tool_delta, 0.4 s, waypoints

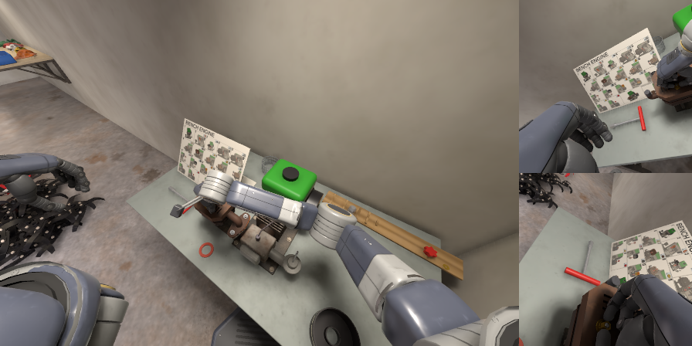R -183 537 336, 1 100 0, -63 1 78, 4, tips 18 32 106, 19 59 107, 6 43 69, -10 40 61, -21 39 56. L -410 309 219, 1 100 0, -25 0 -97, 35, tips 15 -22 124, 21 -72 126, 4 -72 125, -13 -73 121, -28 -74 110. Base. Head 5 47. Camera 722, 0 73 68, 100 0 0

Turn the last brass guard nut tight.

R502501500499500411497t500505500i500497500m500500505r500500505l500500504 L500500500500499498500t500500501i500500500m500500500r500500500l499501500 B500500500
